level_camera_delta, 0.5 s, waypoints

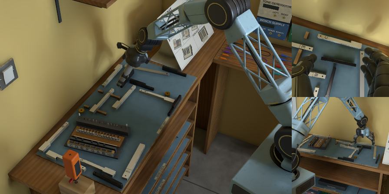R -101 1149 1481, -43 87 26, 28 -15 95, 135, tips 0 -82 176, 30 77 178, 0 77 178, -30 77 178. Camera 1223, 0 67 75, 100 0 0

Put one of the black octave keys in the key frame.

R499505501500500500499t500501500i500501500m500501500r500501500
